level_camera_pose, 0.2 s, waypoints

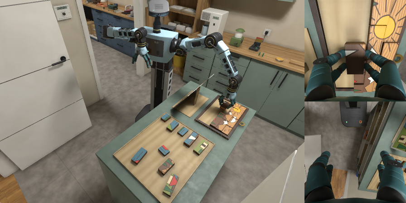R -68 617 1134, 0 100 0, 89 0 -46, 112, tips 19 -66 131, 19 66 131, -19 66 131, -19 -66 131. L 571 846 937, 0 100 0, 74 0 -67, 39, tips 18 28 131, 19 -28 131, -19 -28 131, -19 28 131. Base. Camera 1787, 1 66 75, 100 -2 0
R483654533500600500589500454112t500500500i500500500m500500500r500500500 L643711484500600500574500433039t500500500i500500500m500500500r500500500 B500500500

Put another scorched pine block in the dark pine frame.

L643712485500600500574500433024t500491498i500515496m500514497r500486496
